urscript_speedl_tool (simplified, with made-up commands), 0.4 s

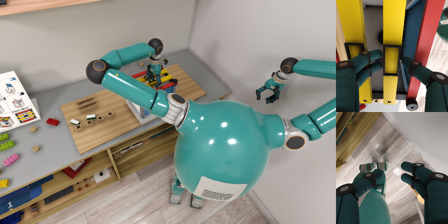R 585 736 683, -1 100 3, 98 1 -21, 31, tips 0 -25 145, 12 23 147, -12 23 147. L -20 751 777, -1 100 1, 56 1 -83, 33, tips 0 26 145, 12 -25 147, -12 -25 146. Base. Camera 1001, 6 79 61, 100 -8 0

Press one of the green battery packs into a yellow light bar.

right: speedl(in_tool([0.000, 0.000, 0.000, 0.00, 0.00, 0.00]), a=5)
right: rq_move(193)
right: set_thumb([0.000, 0.000, 0.000])
right: set_index([0.000, 0.000, 0.000])
right: set_middle([0.000, 0.000, 0.000])
left: speedl(in_tool([-0.019, -0.007, -0.063, 0.00, 0.00, -0.12]), a=5)
left: rq_move(147)
left: set_thumb([0.000, 0.022, 0.000])
left: set_index([0.000, -0.021, 0.000])
left: set_middle([0.000, -0.026, 0.000])
set_base([0.000, 0.000, 0.000])
